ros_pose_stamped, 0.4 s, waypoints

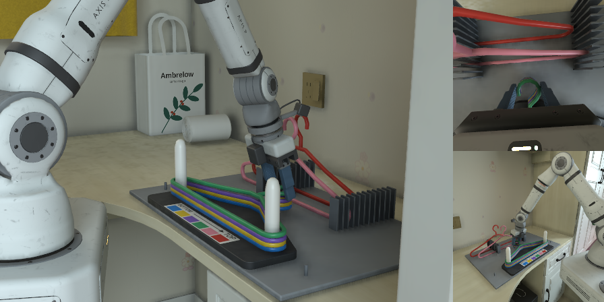R 511 317 60, 27 10 -96, 36 -93 0, 49. Base. Camera 225 -839 413, 14 96 -22, 99 -15 0
pose: {position: {x: 0.5108, y: 0.3174, z: 0.0598}, orientation: {x: -0.973, y: -0.181, z: -0.142, w: 0.027}}
gripper: {position: 0.0491}
base: {forward: 0.0000, left: 0.0000, turn_left: 0.000}

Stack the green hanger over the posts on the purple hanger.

pose: {position: {x: 0.5104, y: 0.3172, z: 0.0584}, orientation: {x: -0.973, y: -0.181, z: -0.143, w: 0.026}}
gripper: {position: 0.0641}
